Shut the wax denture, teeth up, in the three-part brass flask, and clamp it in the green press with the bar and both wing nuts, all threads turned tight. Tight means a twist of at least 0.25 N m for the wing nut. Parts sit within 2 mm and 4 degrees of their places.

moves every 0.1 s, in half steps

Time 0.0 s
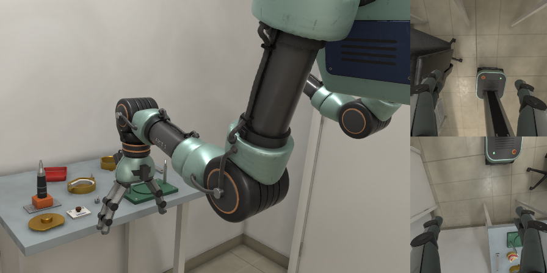C515 R556567527500600500424500435126t500425646i512574647m488574647e603536468 L467596432500600500576500565126t500575645i512426647m488426647e518546371

R500498498 L500498498
L499496494
L499492486
L492490464
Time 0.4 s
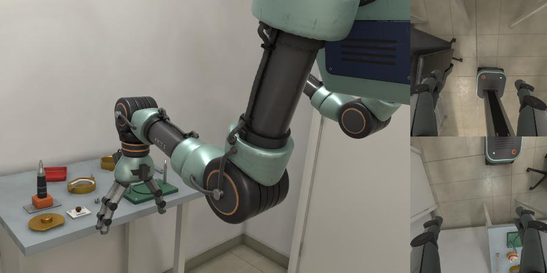C515 R556568527500600500424500435126t500425646i512574647m488574647e603536468 L467595430500600500576500565126t500575645i512426647m488426647e517546370

L483490438
L476492412
L471498395
L471502393
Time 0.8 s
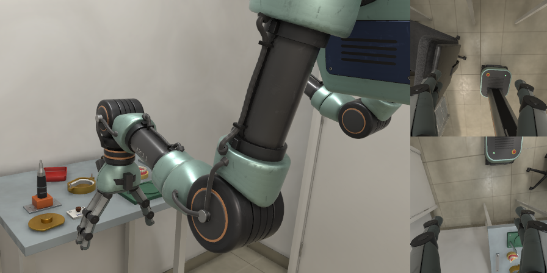C515 R556567527500600500424500435126t500425646i512574647m488574647e603536468 L462594414500600500576500565126t500575645i512426647m488426647e512549354

L475506406
L482508434
L489506461
L497502483
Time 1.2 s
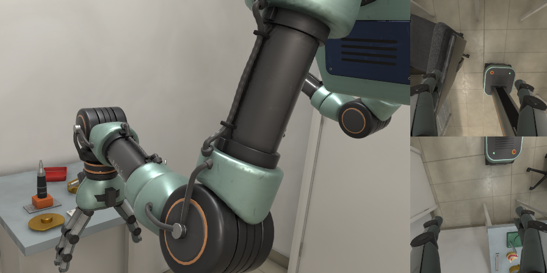C515 R556567527500600500424500435126t500425646i512574647m488574647e603535468 L457596399500600500576500565126t500575645i512426647m488426647e506547337

hold
hold
hold
hold
hold
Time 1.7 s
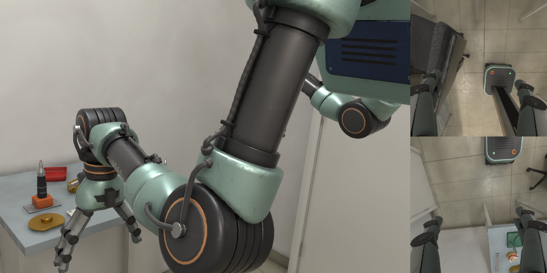C515 R556567527500600500424500435126t500425646i512574647m488574647e603536468 L457596399500600500576500565126t500575645i512426647m488426647e506547336

hold
R502498498 L502498498
L503498496
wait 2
L500498498
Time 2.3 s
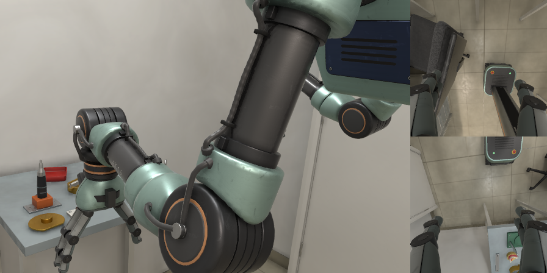C515 R556567527500600500424500435126t500425646i512574647m488574647e603536468 L458596399500600500576500565126t500575645i512426647m488426647e506547336

B502500499
B507500496
B515499491
B523498486
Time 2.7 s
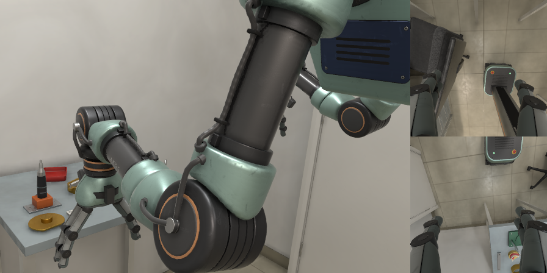C515 R557567530500600500423500437126t500425646i512574647m488574647e602535470 L456595403500600500577500563126t500575645i512426647m488426647e503547339

B531498482
B537498478
B544497474
B549496470
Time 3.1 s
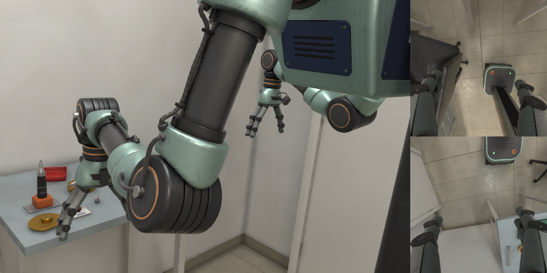C515 R557567543500600500419500441126t500425646i512574647m488574647e599535481 L449596422500600500581500559126t500575645i512426647m488426647e493547356

B554495468
B557495466
B562495463
B565495461
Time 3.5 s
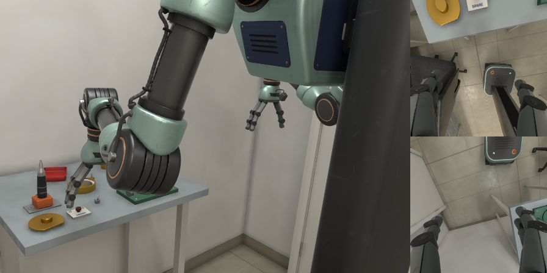C515 R561567567500600500413500451126t500425646i512574647m488574647e597535498 L441596460500600500587500549126t500575645i512426647m488426647e478547385

B566494460
B568494459
B566494460
B566494460
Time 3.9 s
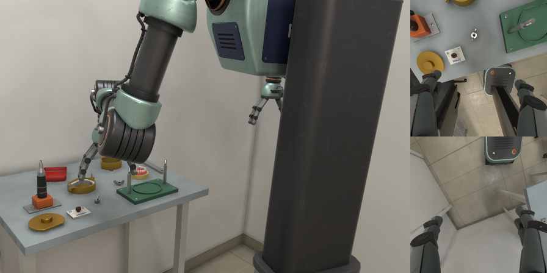C515 R567568589500600500408500460126t500425646i512574647m488574647e596536519 L436596495500600500592500540126t500575645i512426647m488426647e464547421

B564494461
B561495463
B558495465
B553496469
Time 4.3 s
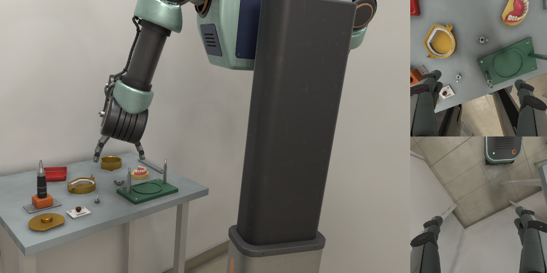C515 R578568613500600500404500472126t500425646i512574647m488574647e597536538 L436596536500600500596500528126t500575645i512426647m488426647e456547455

B548496471
B543497474
B537497478
B530498482
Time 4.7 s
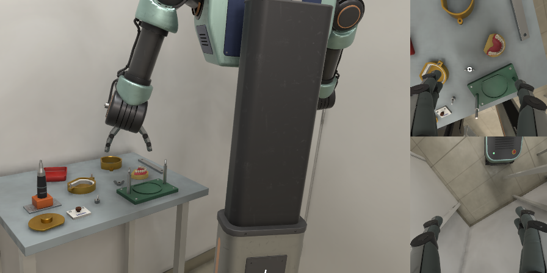C515 R585567627500600500402500479126t500425646i512574647m488574647e599536552 L438596560500600500598500521126t500575645i512426647m488426647e452547479

B522499486
B515499491
B508500495
hold
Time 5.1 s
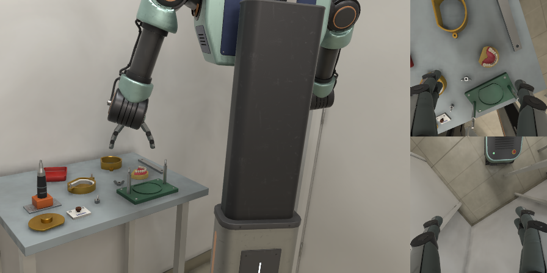C515 R588568632500600500402500481126t500425646i512574647m488574647e601536557 L440596568500600500598500519126t500575645i512426647m488426647e451547489

hold
hold
hold
hold
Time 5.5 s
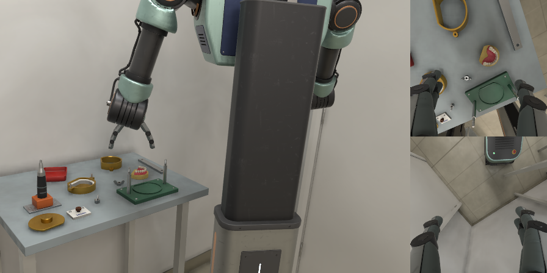C515 R588567631500600500402500481126t500425646i512574647m488574647e600536557 L439596567500600500598500519126t500575645i512426647m488426647e451547489

hold
hold
hold
hold
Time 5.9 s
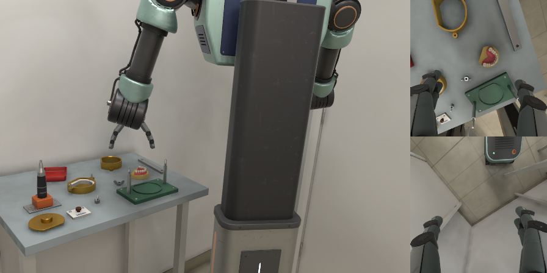C515 R588567631500600500402500481126t500425646i512574647m488574647e600536557 L439596568500600500598500519126t500575645i512426647m488426647e451547489

hold
L492500490500506500500t500494500i500506500m500506500
L479502480500514500500t500488500i500512500m500512500
L451510456500530500500t500488500i500512500m500512500
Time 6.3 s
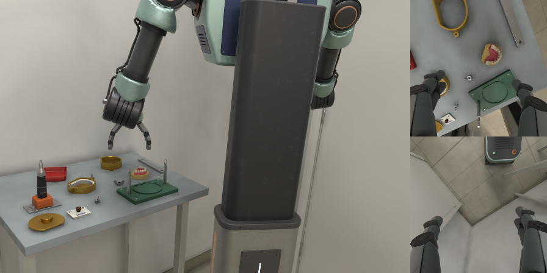C515 R588568631500600500402500481126t500425646i512574647m488574647e600536557 L437596565500600500599500512114t500567646i512435647m488435647e448546487

L425516431500546500500t500494500i500499500m500499500
L404522413500556500500t500489503i500508502m500508502
L399526408500560500500t500503500i500503500m500503500
L404524413500560498500t500501499i500503499m500503499
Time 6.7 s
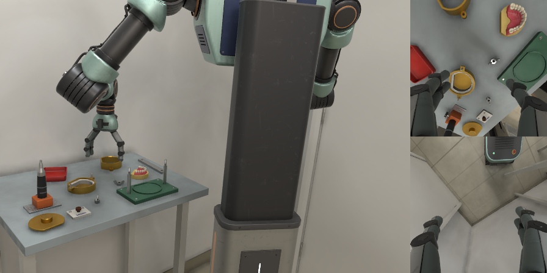C515 R588567631500600500402500481126t500425646i512574647m488574647e600536557 L419601550500600499597500477102t500559648i512440648m488440648e426532471

L413520423500554500500t500501498i500500499m500500499
L438510448502538500500t500481501i500513501m500513501
L467504470500522500500t500499500i500501500m500501500
L490500486500508500500t500489501i500510501m500510501
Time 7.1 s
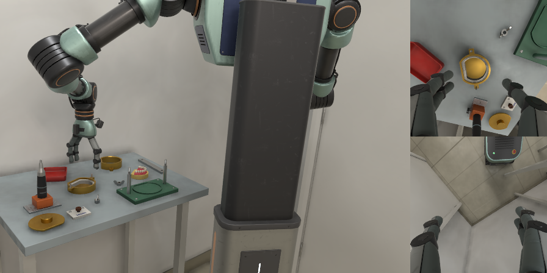C515 R588567631500600500402500481126t500425646i512574647m488574647e600535557 L405604538500600500586500449089t500552647i512447648m488447648e413517464

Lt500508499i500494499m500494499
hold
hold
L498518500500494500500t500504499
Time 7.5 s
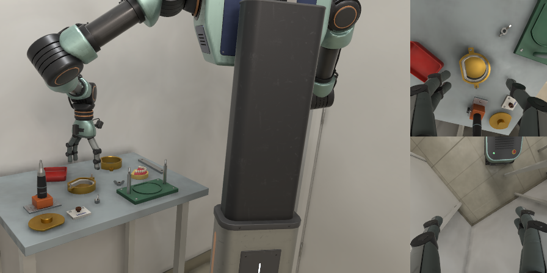C515 R588567631500600500402500481126t500425646i512574647m488574647e600535557 L405604538500600500586500449101t500560646i512441647m488441647e413516464

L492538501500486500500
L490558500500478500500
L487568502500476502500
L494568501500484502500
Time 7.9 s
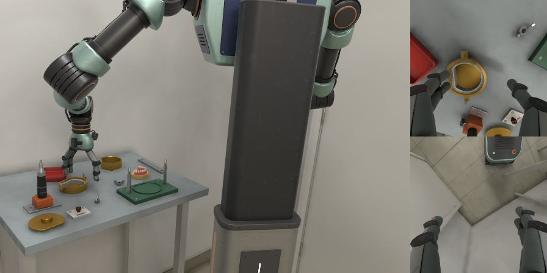C515 R588567631500600500402500481126t500425646i512574647m488574647e600536557 L402617538500600499593500462103t500561646i512441647m488441647e421526467

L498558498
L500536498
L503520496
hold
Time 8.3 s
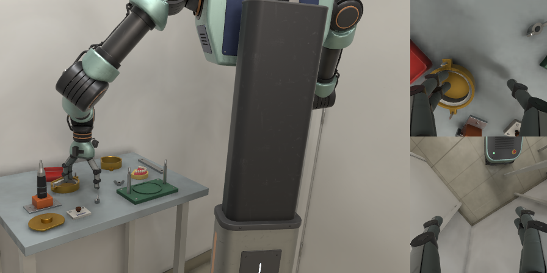C515 R589567630500600500402500481126t500425646i512574647m488574647e600535557 L403623538497600501593503463104t500561646i512438645m488441647e426531469

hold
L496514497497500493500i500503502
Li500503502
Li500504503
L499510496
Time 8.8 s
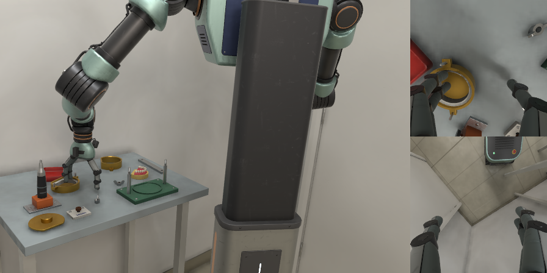C515 R588567631500600500402500481126t500425646i512574647m488574647e600535557 L403623538497600503593504464104t500561646i512438645m488441647e426531469

L499500496
L497488495i500505503
L494470497i500506502
L492456497
